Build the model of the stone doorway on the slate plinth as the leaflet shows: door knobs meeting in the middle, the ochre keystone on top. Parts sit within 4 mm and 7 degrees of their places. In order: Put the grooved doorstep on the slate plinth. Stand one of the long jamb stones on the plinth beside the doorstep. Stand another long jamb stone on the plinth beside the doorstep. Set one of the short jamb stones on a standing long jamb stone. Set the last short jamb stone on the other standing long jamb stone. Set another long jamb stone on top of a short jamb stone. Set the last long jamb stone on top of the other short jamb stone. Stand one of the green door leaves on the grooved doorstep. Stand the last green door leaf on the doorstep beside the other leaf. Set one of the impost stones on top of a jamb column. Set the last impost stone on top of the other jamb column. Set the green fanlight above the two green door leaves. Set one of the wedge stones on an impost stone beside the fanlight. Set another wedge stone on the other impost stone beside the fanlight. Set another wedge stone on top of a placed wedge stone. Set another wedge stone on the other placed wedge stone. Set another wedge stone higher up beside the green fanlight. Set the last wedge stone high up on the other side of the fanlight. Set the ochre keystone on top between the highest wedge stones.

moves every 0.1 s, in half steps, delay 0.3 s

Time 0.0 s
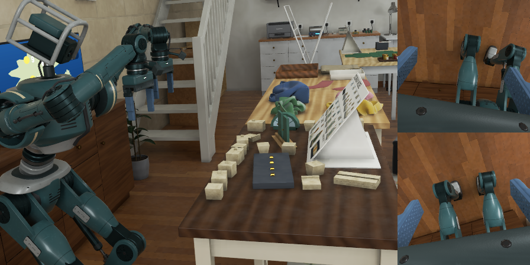C514 R451571601499600500461500408110e408548547 L464569674500600500461500408110e437517744

hold
R500496500 L500496500
R500486500e500486500 L500488500e500488500
R500474500e500472500 L500474500e500472500
R500462500e500462500 L500462500e500460500
R500452500e500456502 L500452500e500456500
R500446500e501450504 L500446500e498454498
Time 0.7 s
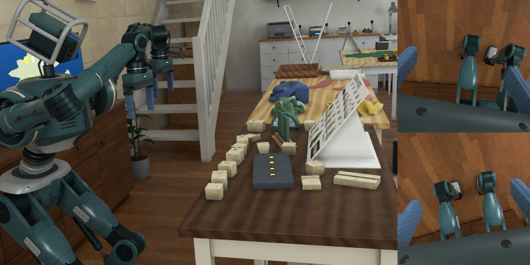C514 R451569601499600500461500408110e408547548 L464567674500600500461500408110e437516743

R500450500e500454502 L500450500e498456498
R500460500e500460500 L500460500e500460500
R500462500e500462500 L500462500e500460500
R500460500e500460500 L500460500e500458500
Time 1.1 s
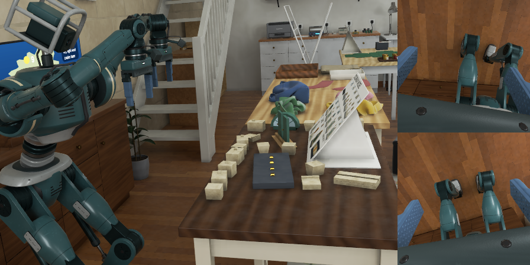C514 R451559601499600500461500408110e408537548 L464557674500600500461500408110e437507743

R500456500e500456500 L500456500e500456500
R500458500e500456500 L500458500e500456500
R500460500e500458500 L500458500e500458500
R500460500e500460500 L500460500e500460500
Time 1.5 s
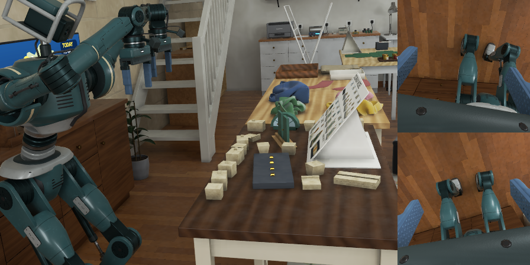C514 R451550601499600500461500408110e408529548 L464548674499600500461500408110e437498743

R500458500e500460500 L500458500e500460500
R500460500e500458500 L500460500e500460500
R500462500e500460500 L500462500e500460500
R500462500e500460498 L500462500e502460500
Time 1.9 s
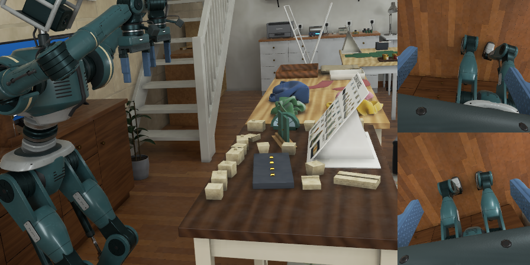C514 R451542601499600500461500408110e408520548 L464540674500600500461500408110e437489743

R500468500e500464498 L500468500e502460502
R500480500e499474496 L500480500e502470502
hold
hold
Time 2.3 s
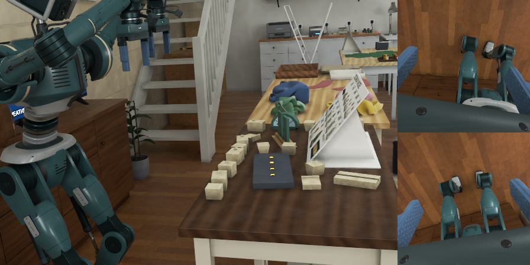C514 R451533601499600500461500408110e408511548 L464531674500600500461500408110e437481743

hold
hold
hold
R501508490497500496500e488492489
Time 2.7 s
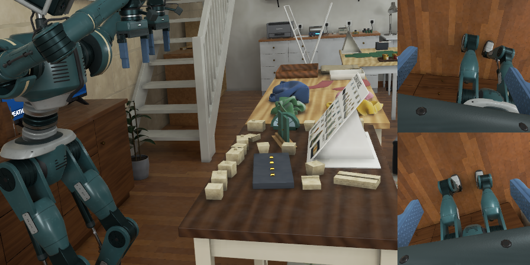C514 R451532601499600500461500408110e408508547 L464530674499600500461500408110e437477744

R499520478497500490500e475484477
R498536458494500485500e454486458
R498550444491500479500e440490448
R498558438489500475500e436498446
R498558440491500477500e443512451
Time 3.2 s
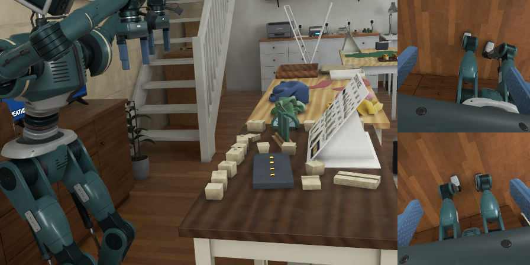C514 R451534599502600499461500408110e406507545 L464530674500600500461500408110e437477744

R498544454494500483500
R498528468494500489500
R500512486
R499504496
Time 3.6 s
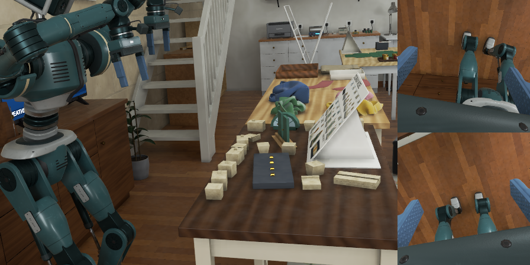C514 R451545587519598492461500408110e393507534 L464530674500600500461500408110e437477744

hold
hold
hold
L503498504
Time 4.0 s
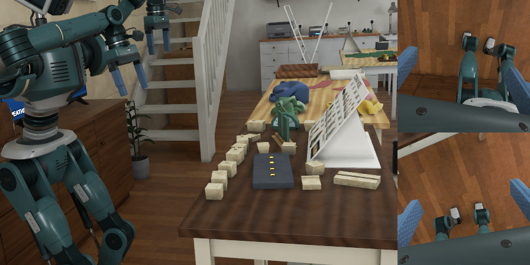C514 R450549583524597490461500408110e390509531 L464530674500600500461500408110e437477744

L505496509500498498500
L510494517497496496500
L515494524497494496500e482504519
L518492532497492494500e477502521
L521490537497490492500e473506526
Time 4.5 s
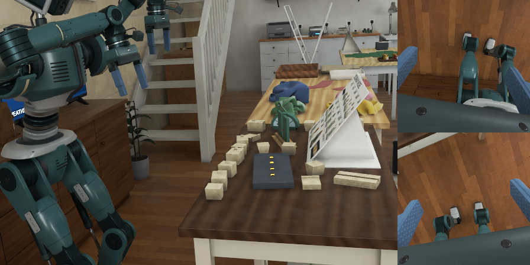C514 R450549583523597490461500408110e390509531 L465529675500600500462500407110e437477744

L522490545497490492500e472510532
L525490551495490493500e470514534
L526492555495488493500e469518537
L524494559493488493500e467524539
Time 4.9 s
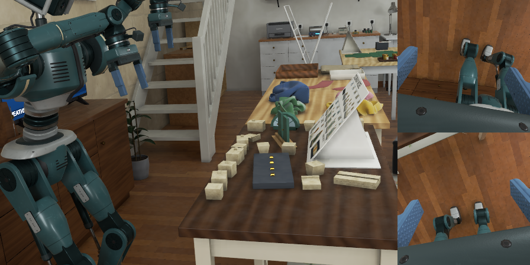C514 R450549583523597490461500408110e390509531 L469528682505600497468499405110e433479749

L523496564493488493500e467530541
L521500564491488493500e467534541
L521508564491490495500e471540540
L518514560489492495500e475546538
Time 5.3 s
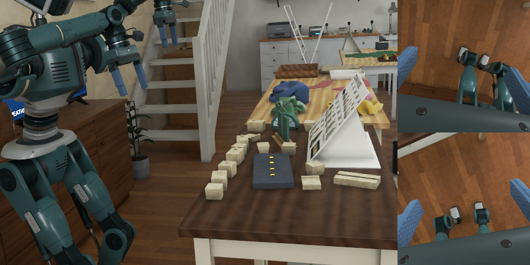C514 R450549583523597490461500408110e390509531 L474526694510599493476495403110e426483757

L518518556489494495500e479552535
L517524550490496497500e484556532
L516530542490498499500e490558528
L514534532490502499500
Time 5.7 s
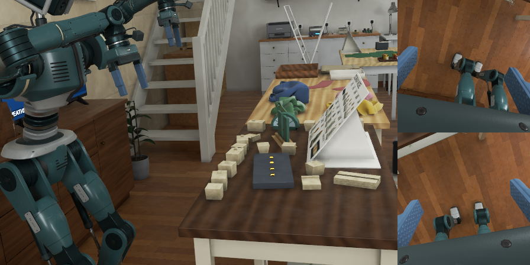C514 R450549583523597490461500408110e390509531 L478528707514598486482488402110e420492766

L515538524492504497500e502560518
L518538514492508497500e510560513
L518540502492512499500e519560507
L519540491494514499500e528556500
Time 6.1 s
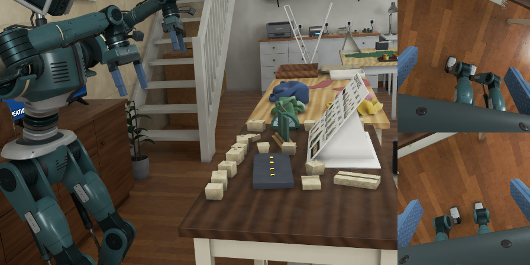C514 R450549583523597490461500408110e390509531 L481535715515596478481481404110e418504772

L520536481496516499500e534548495
L521532473499518496500e535542493
L520528469501518496500e539534489
L519524465501520496500
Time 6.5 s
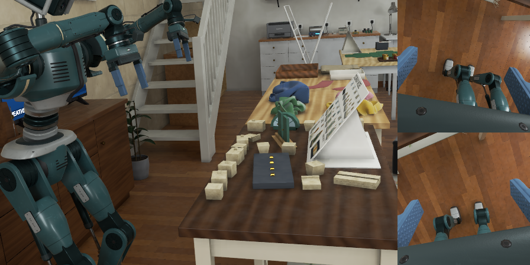C514 R450549583523597490461500408110e390509531 L485543715514595471473476407110e421517774

L519518463503520495500
Re498500500 L519514461505520493500e540516480
L517510463507520491500e536506481
Re500498502 L517504463509520491500e534498479
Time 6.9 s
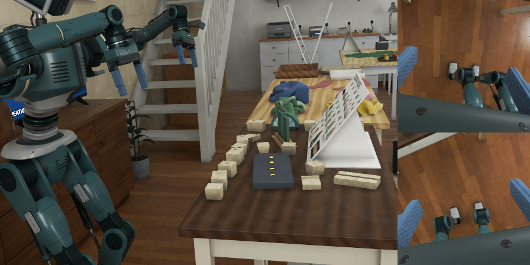C514 R450549583523597490461500408110e390509531 L490549708512594470459477412110e429524771

L516506466509518493500e533498477
L516498470509518491500e529494478
Re500500500 L513498474509516493500e526490480
L509498479509514493500e522486481
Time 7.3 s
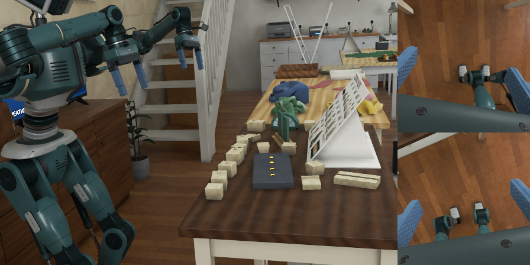C514 R450549583523597490461500408110e390509531 L493551700514595473445485418110e437526767

L509496481509510493500e520488483
L508496485509508493500e516488486
L507496489507508495500e513488488
L505496491506506497500
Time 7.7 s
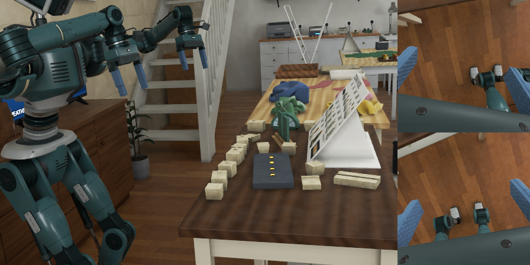C514 R450549583523597490461500408110e390509531 L496550695516596478436493424110e443525763

L503498494504504497500
L502500498
hold
hold
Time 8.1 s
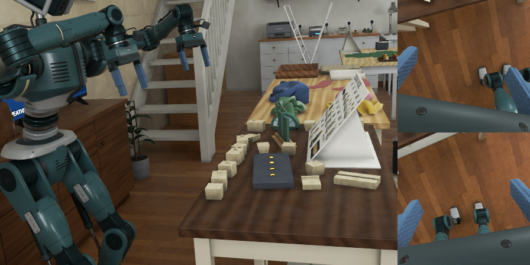C514 R450549583523597490461500408110e390509531 L497550693518597482432500427110e446522760

B501500500
B506501501
B514502502
B523504504
B532505505
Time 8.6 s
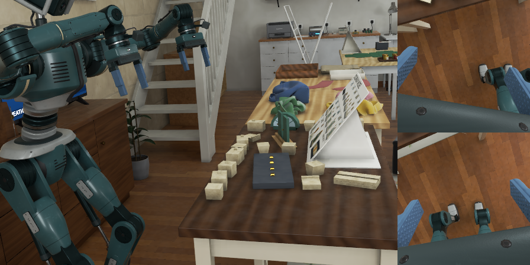C514 R451549583523597490461500408110e390509531 L497549692519597483432500427110e446522760

B540507507
B548508508
B554509509
B560510510
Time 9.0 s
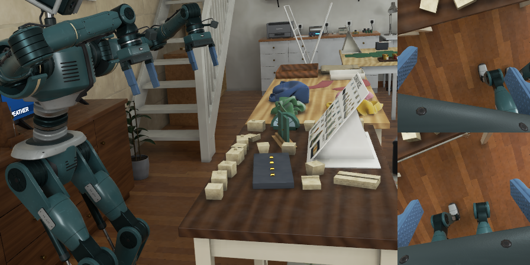C514 R462549581524597490462500408110e400509529 L507549691519597483433500426110e453522759

B564511511
B568512511
B570512511
B572512512
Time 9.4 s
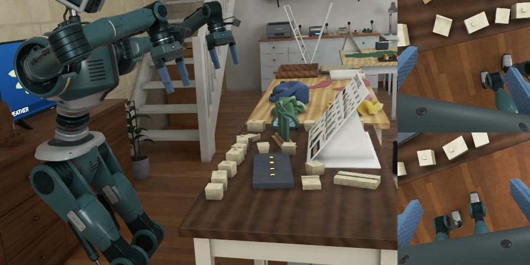C514 R487549578524597491465500406110e424509525 L529549690520597483435500424110e472522756

B571512512
B570512512
B567512511
R498500500500500498500 B564511510
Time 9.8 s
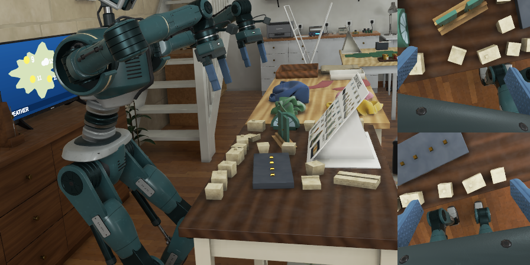C514 R519549576524597492468500405110e458509521 L557549689520597484437500422110e498522753

R500500500 B559510509
B554509509
B548508508
B541507507
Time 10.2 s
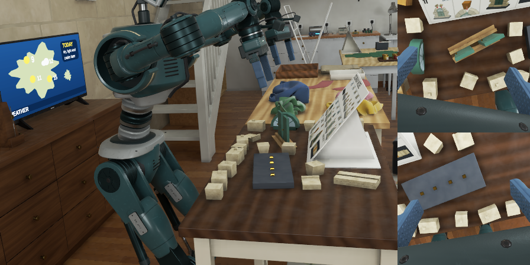C514 R549549575525597492471500404110e490509517 L584550689520597485440500420110e523522751

B532505505
L498498500 B524504504
B515502503
hold
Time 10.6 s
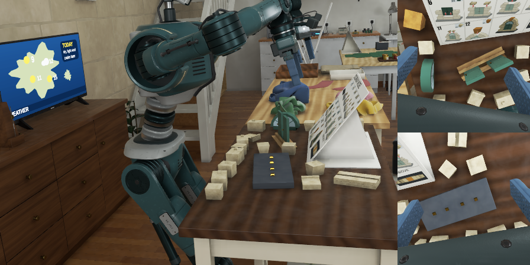C514 R570549574525597493473500404110e514509516 L602550689521597485441500419110e541522750

hold
hold
hold
hold
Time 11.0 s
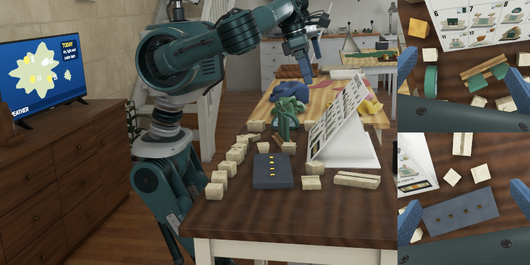C514 R576549574525597493474500404110e522509515 L607550689521597485442500419110e547522749

E498502
E481515
E454536
E429557
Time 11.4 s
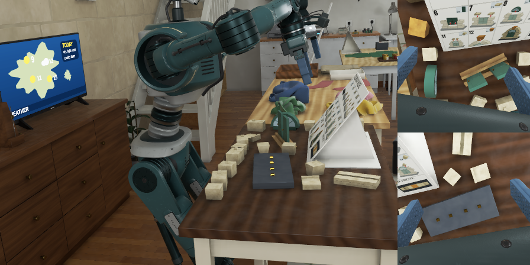C514 R575549574525597493474500404110e522509515 L607550689521597485442500419110e547522749

E420564
E434553
hold
hold
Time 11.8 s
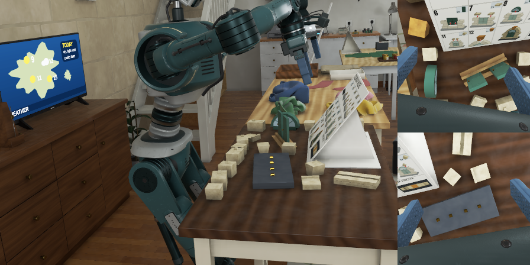C514 R575549574525597493474500404110e522509515 L607550689521597485442500419110e547522749

hold
hold
hold
hold
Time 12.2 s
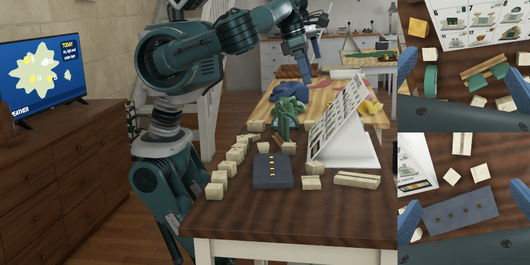C514 R575549574525597493474500404110e522509515 L607549689521597485442500419110e547522749

hold
R507518497501502502474 L492502501498494501500
R517538495501506504500 L481504505499486503500
R529568491503510507500 L468506511497476503500
R539590489504512511500 L456508513495470504500
R544604485503514514500 L449510513493466505500
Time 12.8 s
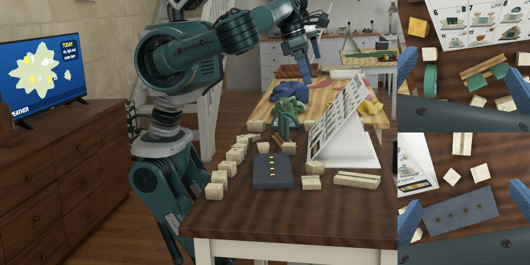C514 R576550574525597493473500404104e522509515 L606550689521597485443500418110e547522749

R544602485504514511500 L449510513494464507500
R544604487504514511500 L448510516494462507500
R544604487506514510500 L448510514493464505500
R546604486506514510500 L448510514493464503500
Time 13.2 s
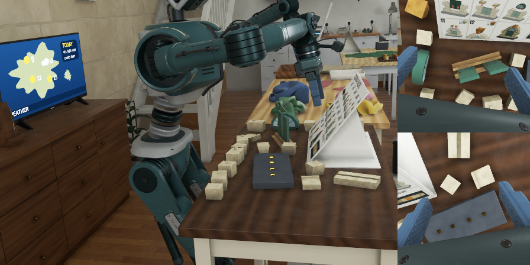C514 R583568572517598494465500406084e526518517 L598551692522597487461496408110e540524753

R544602487506514509500 L449510513493464503500
R544602487506514509500 L450510515493464503500
R542598488506514509500 L452510515493466503500
R534578489505510507500 L461508511494474502500
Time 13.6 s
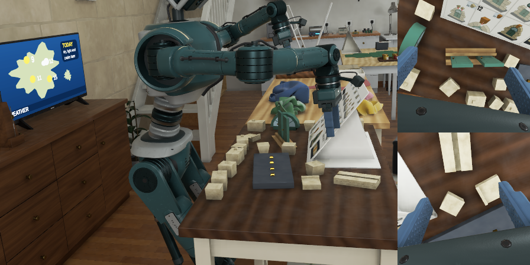C514 R592590569507600496455500411084e532529521 L587553695522597488488490401110e531525757

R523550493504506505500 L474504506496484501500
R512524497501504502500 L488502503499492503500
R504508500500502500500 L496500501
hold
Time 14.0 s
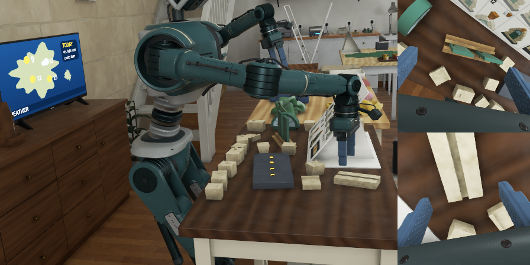C514 R601610566500600500447500415084e537539529 L577555698524596489512486402110e520527760

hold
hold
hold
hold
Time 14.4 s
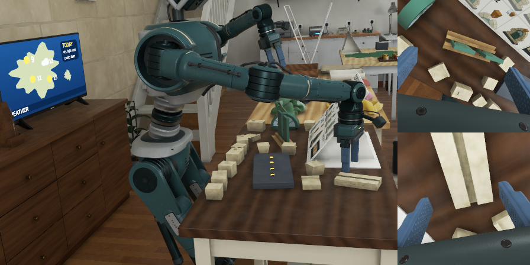C514 R602613566499600500446500416084e538541531 L576555698523597489515485402110e519527760

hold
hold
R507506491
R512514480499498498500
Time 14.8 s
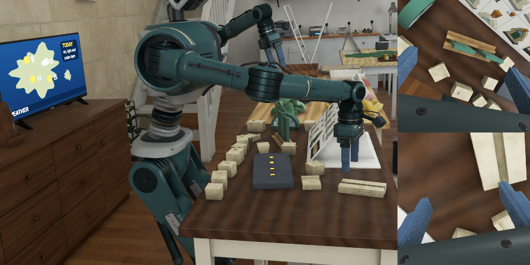C514 R602613566499600500446500416084e538541531 L576555698523597489515485402110e519527760

R513518478
R511516479
R506510487
R502504495
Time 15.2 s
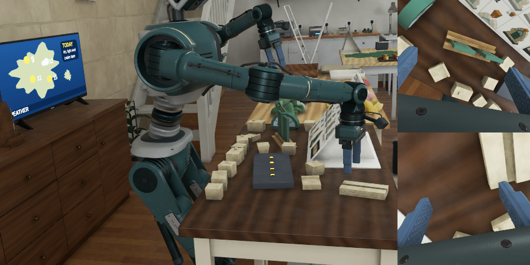C514 R604614564500600500446500416084e538542531 L576555698523597489515485402110e519527760

hold
hold
R497496488502498499500
R493492472
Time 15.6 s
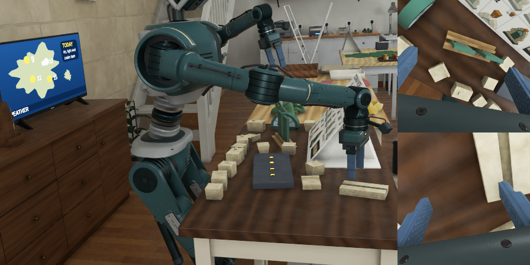C514 R605616561500600500446500416084e538543532 L576555698523597489515485402110e519527760

R488486449500496500500
R483482436500494500500
R485484441
R489490461500498500500
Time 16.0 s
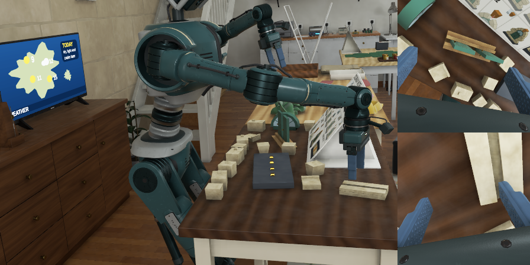C514 R604615557500600501447501415084e537542530 L576555698523597489515485402110e519527760

R495496483
hold
hold
R505510496501500502500
